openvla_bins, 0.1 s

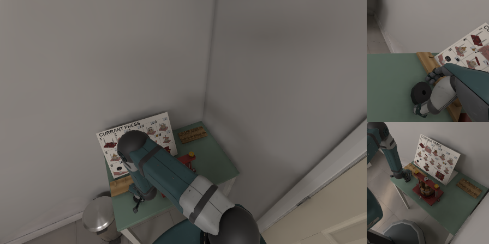R -253 412 987, 0 69 72, -76 -47 45, 67, tips 15 6 125, 24 88 126, 7 88 126. Base. Camera 1014, 0 -69 -72

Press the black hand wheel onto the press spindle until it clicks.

128 130 126 128 128 128 177 128 128 128 128 128 128 128 128 128 128 128 128
